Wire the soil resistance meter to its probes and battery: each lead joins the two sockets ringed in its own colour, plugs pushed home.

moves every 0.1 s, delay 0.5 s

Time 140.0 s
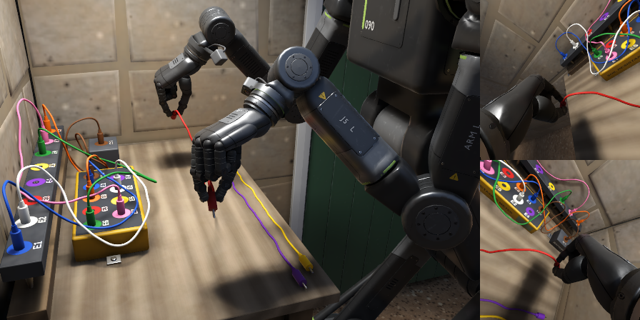C524 R457579493496598520405502470002t515534624i516558626m506545563r490543556l478542551e535581524 L486579396485596476588524542001t515464624i516441626m507455563r490457556l478458551e574587396

R493500429478498488500t502514496i503486495e481485493 L437498526522485506500e452466496
R487513430481500489500t502516495i503485495e482486492 L435503523520487506500e456464497
R478524435483501490500e481484491 L434505516519488507500e463469506
R468534443485500492500t502515495i502484494m500500499e479480489 L432508508517491509500e471475515
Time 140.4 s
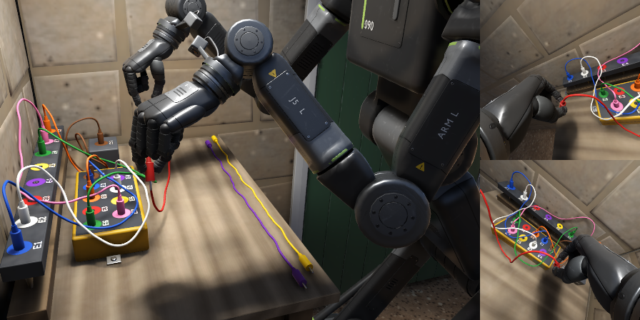C524 R448569468506599487410499456002t515534624i516558626m506544564r490542557l479541552e518573518 L462570399472596499575523562001t515464624i516441625m507455563r490457556l478458551e552579384

R464539453487500494500e480479484 L436510502514493510500e478480520
R468542470490501497500e488486480 L450517498510496509500
R478542482493501498500e496495480 L466523497507497507500
R489536493 L484525497
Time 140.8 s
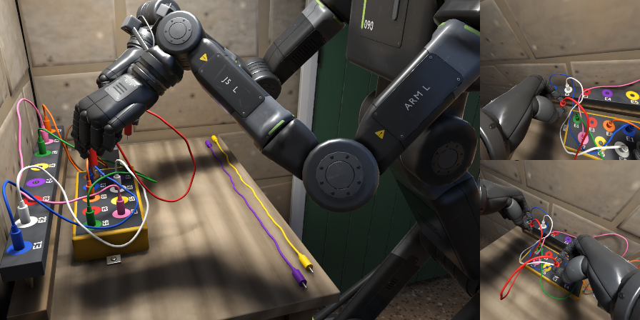C524 R444570441521590462412500453001t515535624i517558626m506545563r490543556l478542551e509567514 L437569408463591519561509579001t514464624i516441625m507455563r490457556l478458551e533566382

R495528498 L495522499502499502500
R499515501 L501514501500500501500
Rt502510497i501489496 L502506501
Rt502506498i500493497m500500501
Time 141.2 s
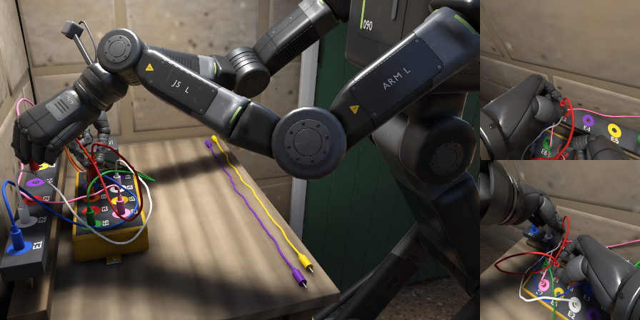C524 R432583424529581449412501452001t515535624i517558626m506545563r490543556l478542551e502559507 L414574409452582530553500585001t514464624i516441625m507455563r490457556l478458551e523557388

Rt500507498i500491497r500500501l500499501
R501500500m500499502 Lt503485495i502514495
Rt500508498
hold
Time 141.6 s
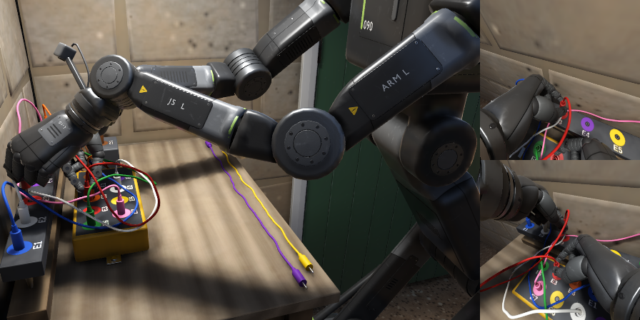C524 R430593423529580447412500452001t515535624i517558626m506545562r490543556l478542551e502559503 L411581409449580532552499585001t514464624i516441625m507455563r490457556l478458551e523558390

L503498501
hold
hold
hold
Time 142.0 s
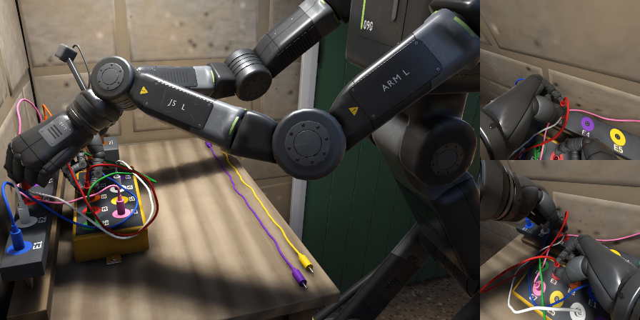C524 R430593423528580447412500453002t515534624i516558626m507545564r490542557l478541552e503560504 L411581409449580532552500585001t515464624i516441625m507455563r490457556l478458551e523558390

hold
hold
L503501502
L504503504
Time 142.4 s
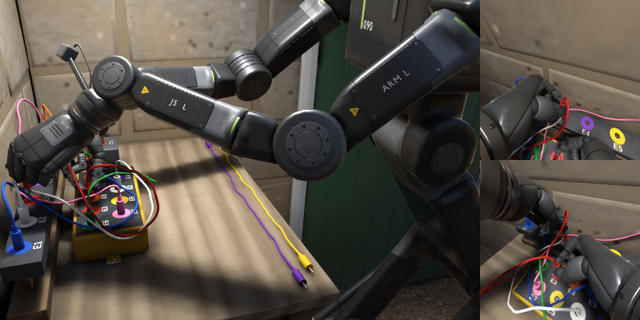C524 R430593423528580447412500453002t514533625i516558626m507544564r490542557l478541552e503560503 L412581409449580532552500585001t515464624i516441625m507455563r490457556l478458551e524559390

L504506504
L503505501
L502504494
L502501488
L501499484
L502498484
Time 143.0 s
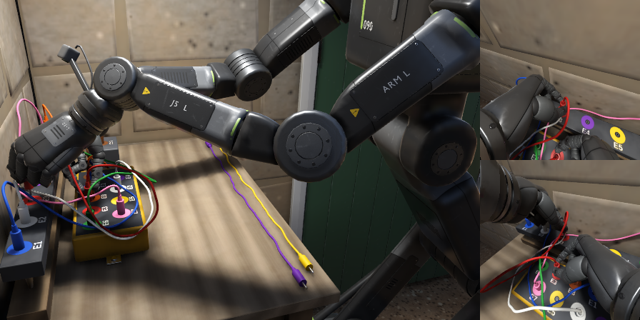C524 R430593423528580447412500453002t514533625i516558626m507544564r490542557l478541552e503560503 L412582410449580532552500585001t515464624i516441625m507455563r490457556l478458551e524559390

L502498488
hold
L500499502
L499499507
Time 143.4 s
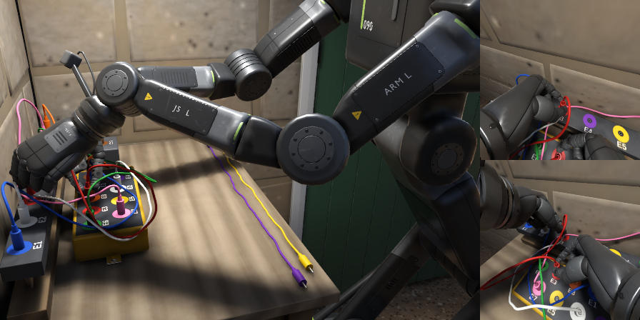C524 R430593423528580447412500453002t514533625i516558626m507544564r490542557l478541552e503560503 L413584408449580531552500585001t515464624i516441625m507455563r490457556l478458551e525560389

L499499510
L499498511
L499497511
L499496510
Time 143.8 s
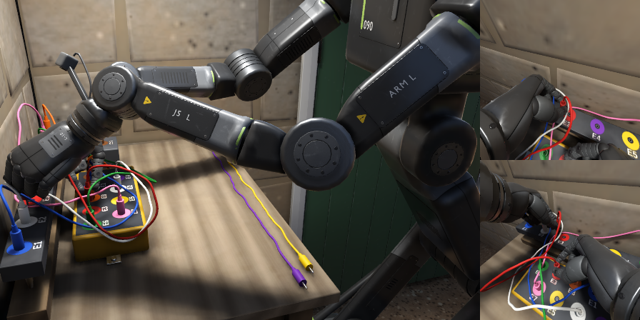C524 R430593423528580447412500453002t514533625i516558626m507544564r490542557l478541552e503560503 L413583404449580532553500585001t515465624i516441625m507455563r490457556l478458551e526560387

L500497507
hold
hold
hold
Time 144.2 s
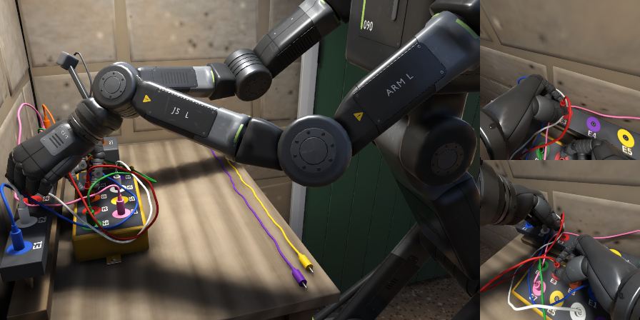C524 R430593423528580447412500453002t514533625i516558626m507544564r490542557l478541552e503560503 L413584407449580532552500585001t515465624i516441625m507455563r490457556l478458551e525560389

hold
hold
R501500501499500499500
R501501501499500497500 L500499501
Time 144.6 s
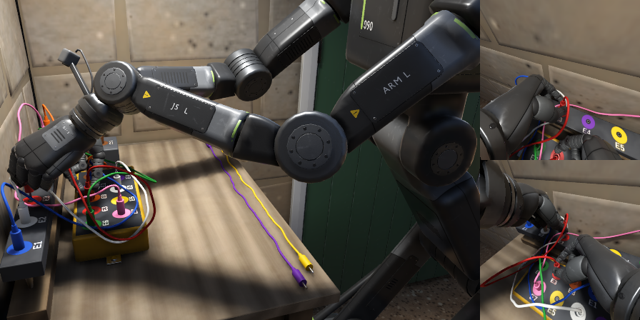C524 R430593423528580447412500453002t514533625i516558626m507544564r490542557l478541552e503560503 L412583409449580531552500585001t515464624i516441625m507455563r490457556l478458551e524559391

R501502502499500496500
R501502501499500497500
R501503501 L501500500
R501503501500500499500 L501502501
R501504501 L501504500
R501504500 L501504500
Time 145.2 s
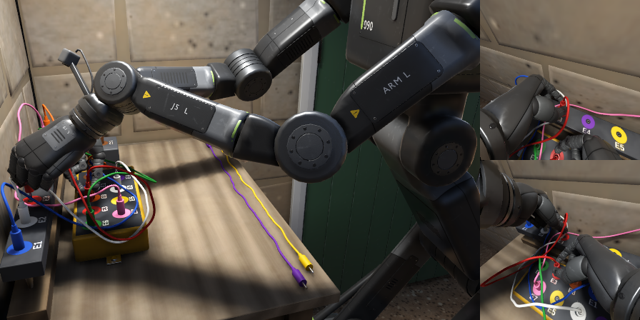C524 R430593423530579447412501453002t514533625i516558626m507544564r490542557l478541552e502560503 L412583409449580532552500585001t515464624i516441625m507455563r490457556l478458551e524559391

R502505500 L501504500
R502505500 L501504500
hold
Rt501510498i502490497l501500501
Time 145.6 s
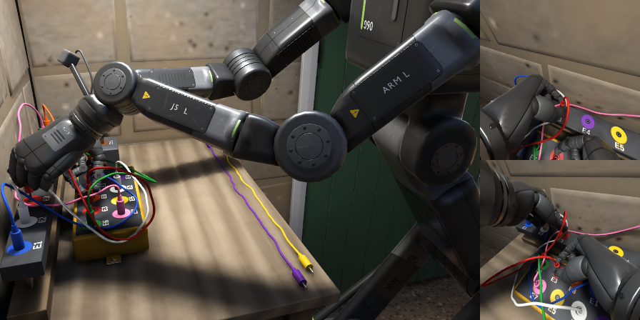C524 R430595424532578446412503452002t514533625i516558626m507544564r490543557l478541552e502559503 L412583410449580532552500585001t515464624i516441625m507455563r490457556l478458551e524559391

Rt501511497i502488496l501500500
Rt501513496i502487495m500501499
Rt501514496i502485495r499500499l500501499
Rt502515495i503484494
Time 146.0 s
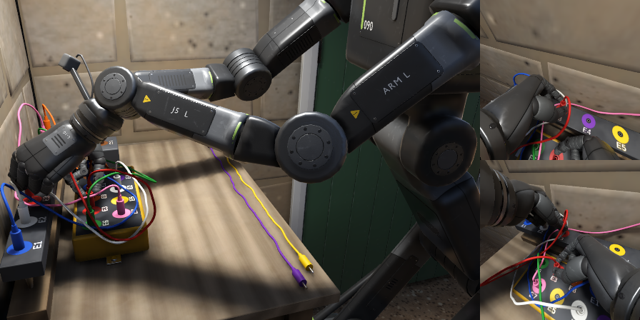C524 R430596424532578446412503452002t515533625i516558626m507544564r490543557l478541552e502559502 L412585410449580532552500585001t515464624i516441625m507455563r490457556l478458551e524560391

R501502500t503525490i505475489r499500500 L501502500501500500500t502476490i504524490m499500501
R501503501499500499500t505537482i508464480 L501504499502500499500t504465482i507535481
R501505501499500498500t505538480i508462477 L501506499503500499500t504463480i507536479
R501507501t505538480 L501507499i505537478m500500499
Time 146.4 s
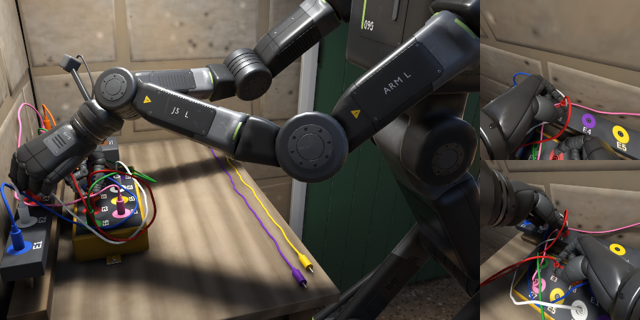C524 R430596424532578446412503453002t515534625i516557626m507544564r490543557l479541552e502559502 L412585410449580532552500585001t516464624i516441625m507455563r490457556l478458551e524560391

R501509501m500500499 L501508499
R502509501t505538480i508462477r500501500 L502509499
R502510501 L502511499
R502512501 L502513499
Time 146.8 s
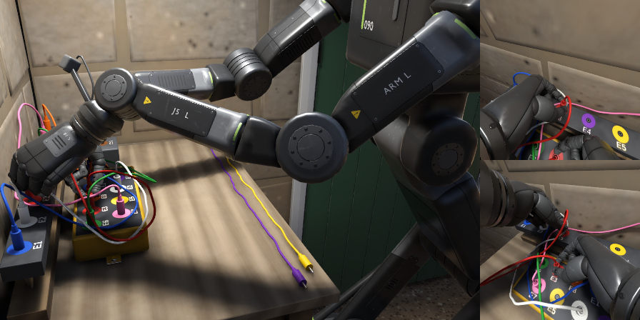C524 R430597424532578446412503453001t515535624i516557626m507545563r490543556l478542551e502559502 L412585410449579533552499585000t516463624i518441626m506455564r490457556l478458551e525560391

R502513501 L502514500
R502513501 L501515500e501501498
R503513502 L502514500e501500498
hold
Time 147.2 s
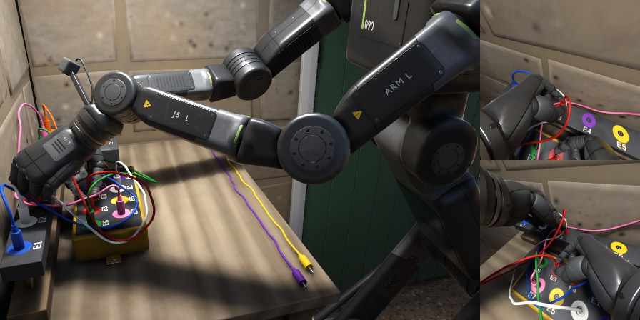C524 R429598424533577445412504452001t515535624i516557626m507545563r490543556l478542551e502559501 L412587410449579534553498585000t515463624i517441626m506455563r490457556l478458551e525560391

hold
R502513501 L501513499
hold
hold
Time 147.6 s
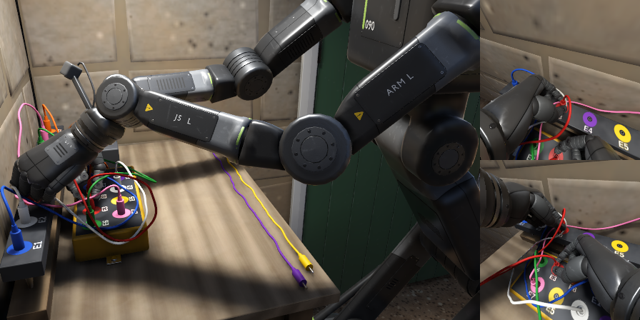C524 R430599424533577445412504452001t516535624i516557626m507545563r490544556l478542551e502559500 L412588410448578534553498585000t515462624i517441626m506455563r490457556l478458551e525560391

R502505501t504538481 L500506500t504465482i506537479
R501499500t503529487i505471485m500500502r500498502l500499501 L500499501t503474488i504529486m500500502r500501502l501501501
R501498500t500509496i501491495m500499506r500499504l501499503 L500498501t501493497i501510496m500501507r501503504l501503503
R501498500t500495500i499507499m500497508r500497508l501498507 Lt500507500i498496499r500502508l501502507
Rt500494500i499509500m500499508r500498506l501498506 Lt500509501i498493500m500501509r500501507
R501494502t500494500i499510500r500499505 L502495501t500509501i498493500r500500505
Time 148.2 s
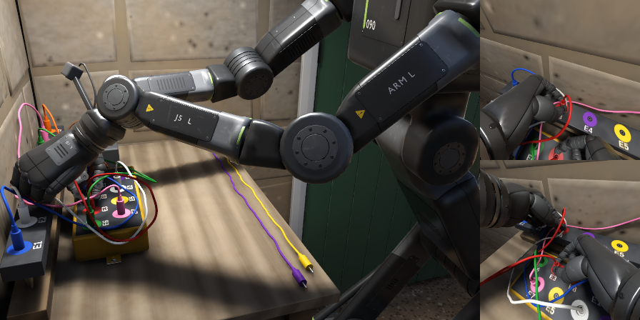C524 R430599424533577445412503452001t516535624i517557626m507545563r490544556l478542551e502558500 L412588410448578534553498585000t516462624i517441626m506455563r490457556l478458551e525560390

R497473508i499505500m499501503r500500504l500499502 L506479497t500506501i499494501l500500502
R492452518500500501500t500499500m499500502r500500505l500500502 L512461493t500501500r500500502
R490446536500500505500i500499500r500499504 L523455487i499498500r500500501e506502480
R494462550501500510500m500500501r500499501 L533462484499500499500e509501466
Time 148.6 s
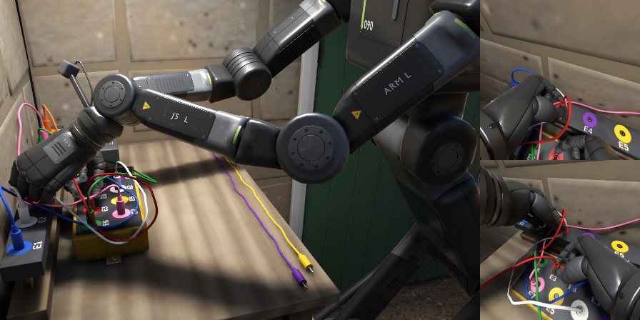C524 R429599424534577446412505452002t515533624i516558625m507544568r490542559l478541554e502559501 L412588409449579534552497585001t515465624i517440625m506457568r490460560l479461554e525560390

R503479549500500517500 L543476483495501497500i500502500e513500454
R512488536498500524500 L549487487491502495500e515502460
R519493523496501528500r500500499 L553492492487501492500e515506477
R520494517495502530500 L554492495484500490500
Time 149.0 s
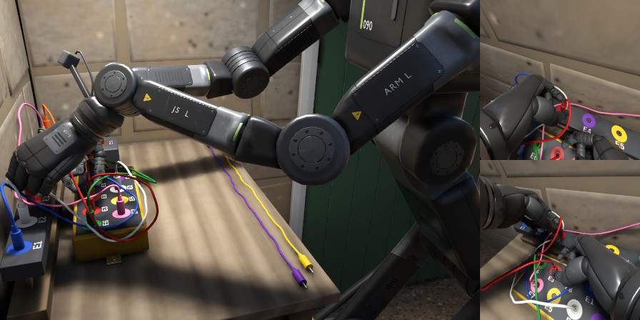C524 R428591427533577446412504452012t515528624i515566625m506544573r490541566l478539559e501557504 L413581409449579534552497585013t515473625i515433626m506457574r490460565l478461559e525560389

R520495514494504530500 L552490498481499489500
R519496515494506529500 L550491498480499490500
R521496518496509528500 L549494496478499492500
R524495523499512526500 L550500493478500494500e509500486
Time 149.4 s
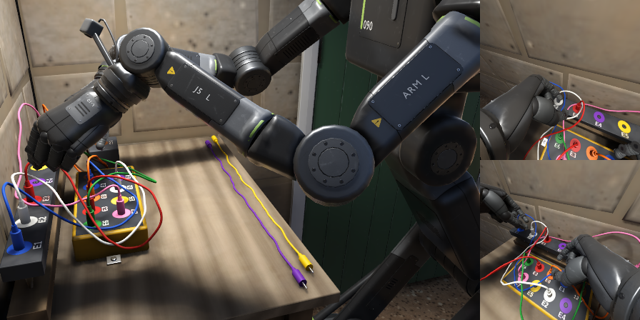C524 R427581443517582446413487453011t515528624i515566625m506544574r490540567l478539560e505562520 L428571403452582530553501585012t515472624i515434626m506457574r490460566l478461559e530561375

R527494531505515522500 L551508489478502494500e515502479
R529493538511518517500 L550516487479505494500e524510482
R527494543517520510500 L547520488480507491500e533523494
R524495545520521503500 L542521491482508488500e538530506
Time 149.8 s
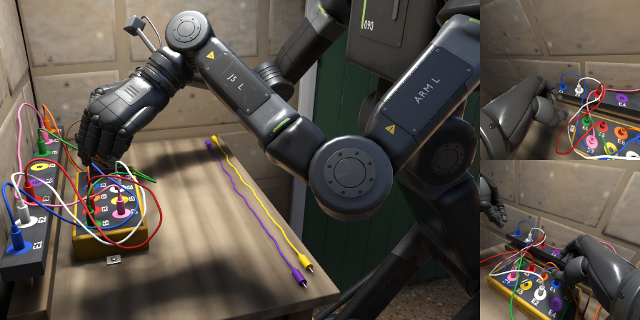C524 R433579449484578440423452459011t515528624i515566625m506544574r490540566l478539560e522573530 L447568401462592510553513584011t515472624i515434626m506457574r490460566l478461559e533562371

R521496545523520497500 L538518494485508486500e538531517
R519498543524518493500e516505486 L534517498486508484500e536529523
R518499541524517490500e504502493 L532515501487507483500e533528530
R517501540524515489500e497500497 L530514502487507482500e530524532
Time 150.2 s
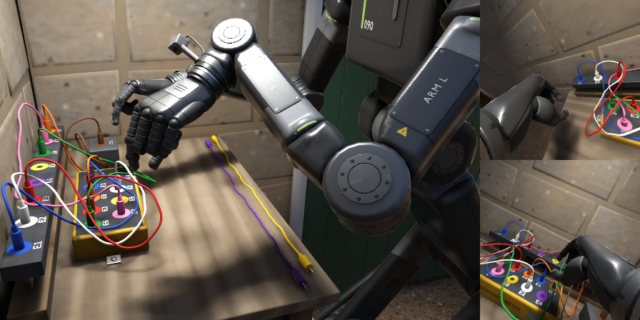C524 R441576461451571450434432468011t515528624i515566625m506544574r490540566l478539560e543582532 L466570397469594485557531576011t515472624i515434626m506457574r490460566l478461559e539564365

R517501539525514487500e491499500 L529514503488506481500e528520531
R518503538525512486500e487498503 L529515503489506481500e527516529
R519507537526511485500 L529518504489506481500e527513526
R520514537526509485500 L529520504488506482500e527511521
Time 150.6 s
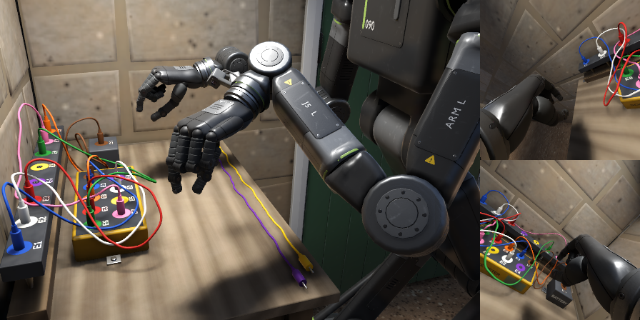C524 R449575479442580485426441468011t515528624i515566625m506544574r490540566l478539560e557586525 L481577394482593468570535562011t515472624i515434626m506457574r490460566l478461559e553575369

R523524539526506485500 L530523505488506482500e527508516
R526536540525504486500 L531526504488506482500e529507512
R528548541524503490500 L534531503487506483500e539507514
R527552539521501495500 L536534501486506484500e548506519
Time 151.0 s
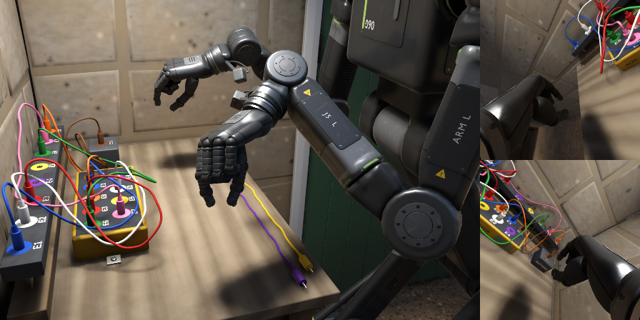C524 R456575495455587521413462467011t515528624i515566625m506544574r490540566l478539560e555586525 L493582394500589455582526551011t515472624i515434626m506457574r490460566l478461559e564583381

R524548534518500500500 L533532500488506487500e548503516
R519540529515500503500 L528528499490505490500
R513529521511501504500 L520522498493503494500
R508520515508501503500 L513516497495502496500
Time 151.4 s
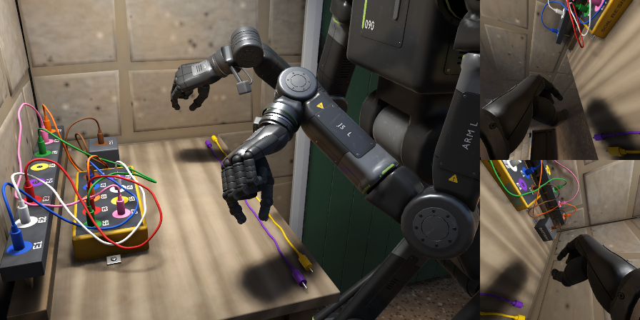C524 R465584511474581552406490468011t515528624i515566625m506544574r490540566l478539560e557584532 L505591395516579441590512541011t515472624i515434626m506457574r490460566l478461559e574586388

R504511508 L506509498497501498500
hold
hold
L500500499
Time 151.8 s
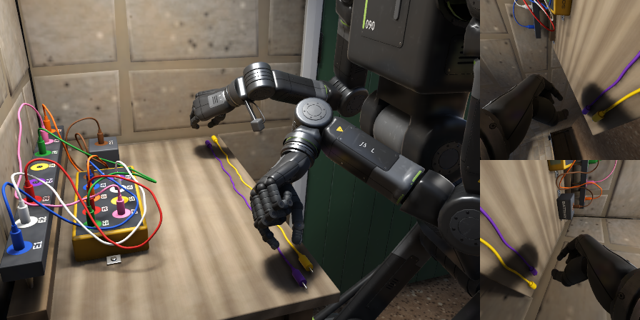C524 R475601526476566571405500468011t515528624i515566625m506544574r490540566l478539560e573581541 L518602395524565428594502533011t515472624i515434626m506457574r490460566l478461559e591588393

hold
R499503499 L499504499
R500510500 L499510499
R500516501 L500516499
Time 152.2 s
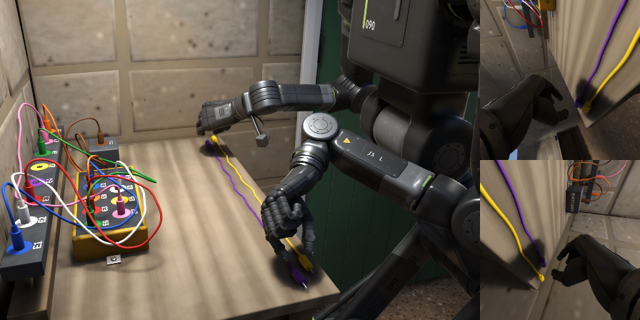C524 R477606530475561576405500469011t515528624i515566625m506544574r490540566l478539560e578579543 L522606395525560424595500531011t515472624i515434626m506457574r490460566l478461559e594587392

R500519501500501500500 L500518498
R500517500 L500517498
R500515500 L499514498
R499511499 L498511499
R498508499 L497507499
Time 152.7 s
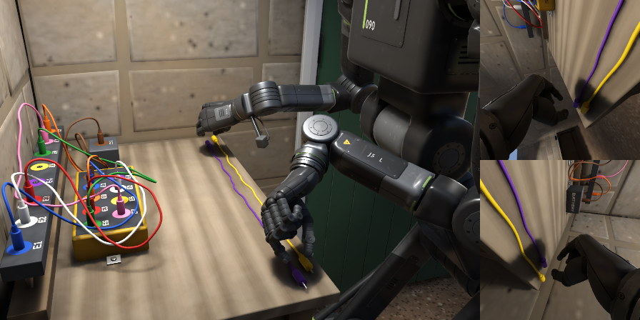C524 R477608531475561575405500469011t515528624i515566625m506544574r490540566l478539560e578579543 L522607395525560424595500531011t515472624i515434626m506457574r490460566l478461559e594587392

R497505498 L497505499
Lt503500500
R499502499t501501500 Lt504501501
Rt502508498i501495499m500500499r500500498l501500499 Lt505502501
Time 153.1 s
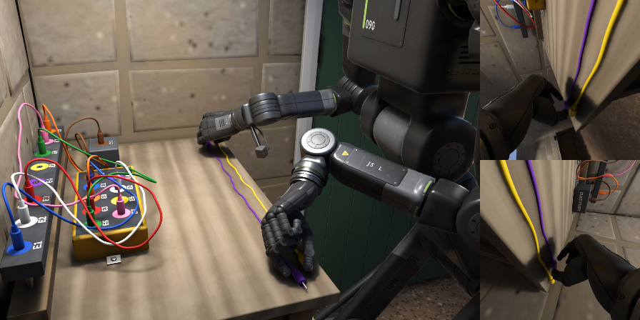C524 R478614531476561576405500469011t515528624i515566625m506544574r490540566l478539560e579580541 L522614394525560424595500531011t515472624i515434626m506457574r490460566l478461559e596587391

Rt502514496i502490497m500500497r500500497l501500497 Lt506502501
Rt502515496i502488496 Lt506503501
Ri502488496m500500497r500500497l501500497 Lt505499501i500505500
Rt501509497i502488496m500500497r500500497l501500497 L501501500t504496501i501507500
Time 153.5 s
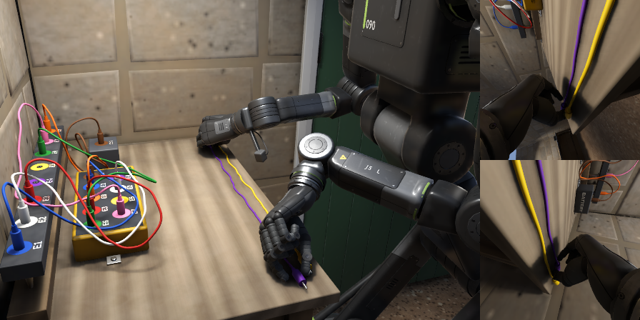C524 R477616531475560576405499470011t514528624i515564625m506544574r490540566l478539560e579580540 L521616394525560424595500531010t511470624i515434626m506457574r490460566l478461559e595587392

Rm500500497 Lt503495500
Rt502509497m500500497r500500497l500500498 Lt501494500i501508500
Ri502487496m500500497r500500497l500500498 Lt500494499i501508499
Rm500500497l500500498 Lt500499500i501505499
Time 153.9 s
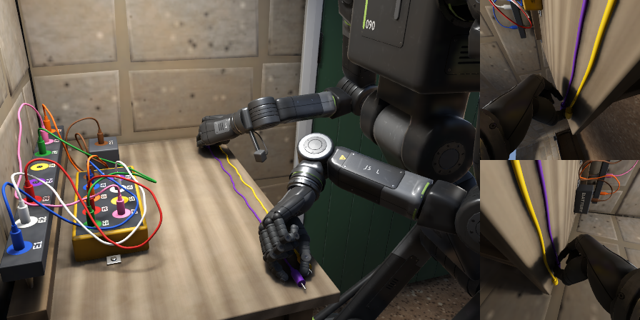C524 R477616531475560576405499469001t515537622i516561624m506544572r490540564l479539557e579580540 L521616394525560424595500531009t512470624i515434626m506457574r490460566l478461559e595587392

Rt501509497m500500497r500501498l500501498 Lt501493497i502511496m500500499r500500499
Lt502487495i503517493m500500497r500500497l501500497
Rt501510497i502487496m500501497r500501498l500501499 Lt502482493i503520492
Lm500500497r500500497
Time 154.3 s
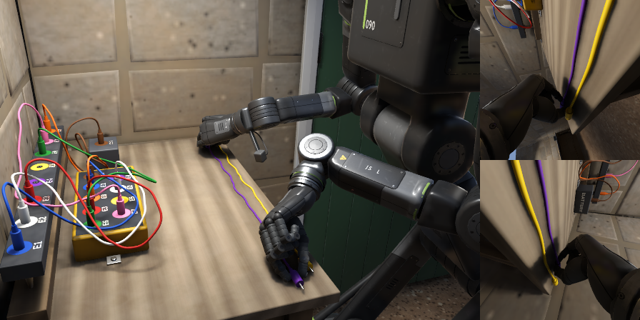C524 R477616531475560576405499469000t515537622i516561624m506544568r490540561l479539555e579580541 L522616394525560424595500531003t515466625i515439627m506457574r490460566l478461559e595587392

Lm500500497r500500497l501500498
Rt501511497i502486496r499502499l500501499 Lm500500497l501500498
Lm500500497r500500497l500500498
hold
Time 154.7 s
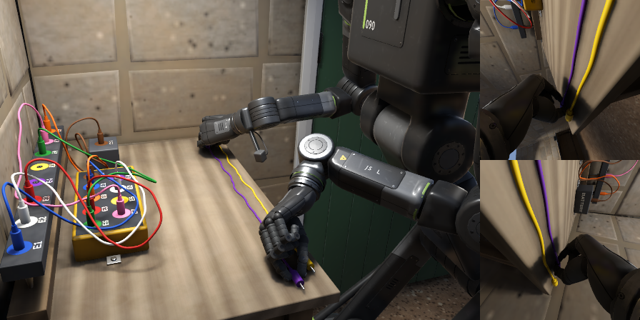C524 R477616531475560576405499469000t515537622i516561624m506544565r490540558l479540552e579580541 L521616394525560424595501531001t515465624i516441626m506457573r490460565l479461559e595587392

R500491499496501498500 L498488501504498502500t502484495i503518493m500500497r500500497l500500498
R499470496488501496500e493497511 L495465504511494509500
R496451492482502496500t502509497i502489496r500501499e485497513 L488447506517492515500t502488496i503514495m500500497r500499498l500499498
R493446487478502495500t501507498i501491498 L480444508520493517500t501492498i501509497m500500497
R489451483477502494500t502509497i502490497 L469452507520497517500t501491497i502511496m500499498r499499499
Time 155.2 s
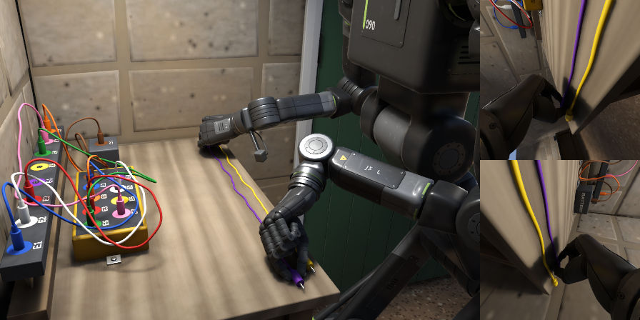C524 R477616531475560576405499469001t515537623i516561625m506545563r490542556l478541551e579580540 L522616394525560424595501531000t515464624i516441626m506456568r490460560l479461554e595587392

R483455481477501494500t501508498i502492498 L459459504520503517500t501488496i501512496m500499498r499499499l500499499e474501504
R478458479478501495500t501506498i501493498 L452465499518507519500t501487496i502514496m500499499
R475462476478502495500t500503499i500496498m500500501r500500501 L449468494516507521500t502485495i503514495r500499499l500499499
R474466474477502495500i500496499l501500501 L448470493516504522500t502485495i503516494r500499499e474498485
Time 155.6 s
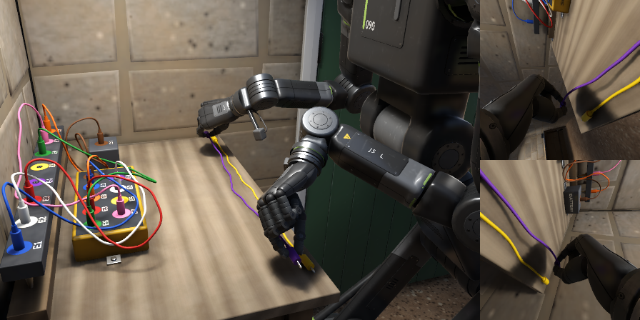C524 R477605529479573565404498471001t515536623i516560625m506545562r490543556l478542551e577579543 L519603396521574436592507538001t515465624i516441626m507456565r491459558l479460552e595587394

R473470472477502494500m500500502r500500502 L448471495516500523500e465495474
R473473469477502494500 L445472501517495522500i502515494r500499499e454491470
R474477464477502494500 L443474508519491519500e446487480
R475480459477502495500 L440476517520488515500e442485501
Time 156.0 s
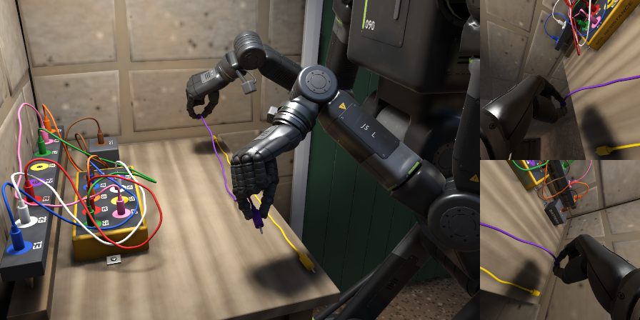C524 R471589521486590541404497474001t515536623i516560625m506545562r490543556l478542551e563581542 L503589399500590457591519538002t515465624i516442626m507455563r490458557l478459551e586588396

R477482455477502495500 L439480523521486512500e445485525
R478484451478502496500e471492478 L440484530521484509500e445481532
R478486450479502496500e474489492 L441488533522484506500e442473523
R478490450480502496500t501505499i501494498r500499500l500499501e477488499 L441491534521484504500e439464511
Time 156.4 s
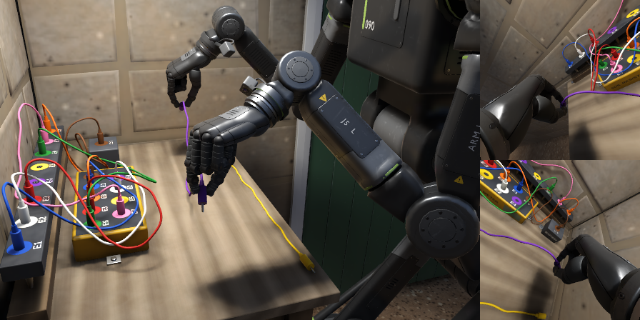C524 R461579509494599513403497477002t515535623i516561625m506545564r490543557l479542552e544582533 L482578399474593475582535545002t515465624i517442626m507455563r490458556l478459551e573586388

R476493450479502496500t501507498i501493498e480490493 L440494533521484503500e441458506
R475501450479502496500t501508498i501491498m500500499r500500499l500500499e485493493 L439498530520485504500e445454505
R474511452479502496500t501510497i501490497e490495494 L437500525519486505500e451451504
R476524459482501496500t501511496i501489496r500501498e497498498 L436503518516489507500e457450503
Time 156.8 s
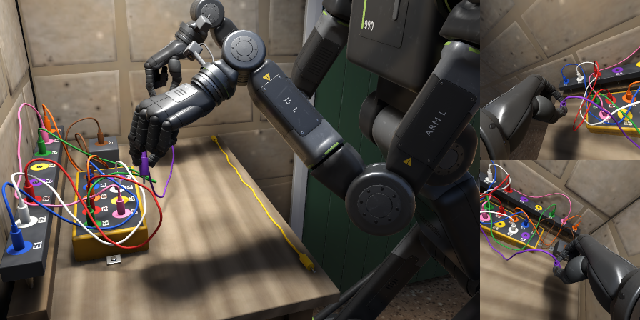C524 R452572491500599484402497481002t515536623i516561625m506545564r490543558l479542552e530580520 L458571409463593495566530569002t515465624i517442626m507455563r490457556l478459551e552580393

R477536466484501497500t501513496i502488496e500500502 L434505513514491509500t503485495e461447504
R481542476488502498500i502488496e504503501 L442511507512494510500e470453506
R486542486492502499500m500500499 L457518501509495508500e480465507
R492534493495501500500t502512496 L475523498506497505500e490479506
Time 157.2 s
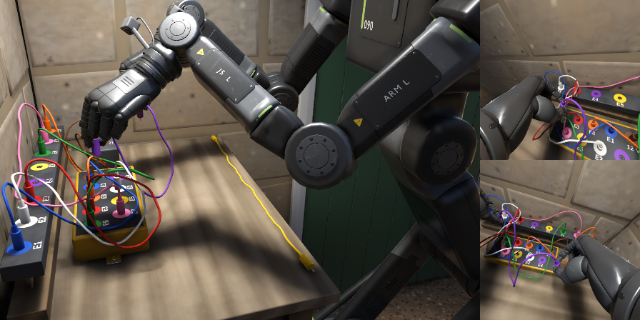C524 R443571471506591459401499484001t515536624i516560625m506545564r490542557l478541552e522576518 L435570422459590511550512586002t515465624i517442626m507455563r490457556l478459551e529565397

R497527497 L489524497503499503500e495490503
R500516499 L497518497t503485495i501514495e499497501
R501508500t501507497i501492497 L501509498e500499500
Rt501504499i501496499 Lt501485495i502516494
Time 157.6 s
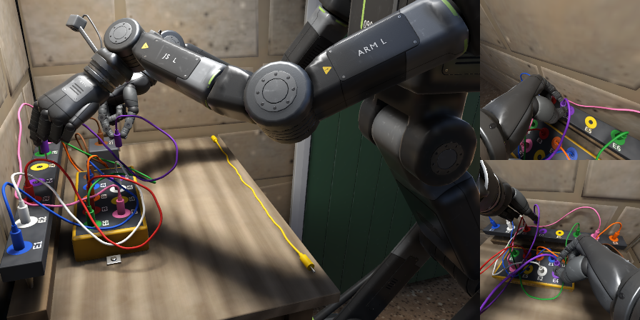C524 R435583459509581443401501485001t515536624i516560625m507545563r490543556l478541551e521575518 L411573427448583520539502592002t515465624i517442626m507455563r490457556l478459551e515546399

Rm500500501r500500501l500500501
Rm500500502
Ri500495499
hold
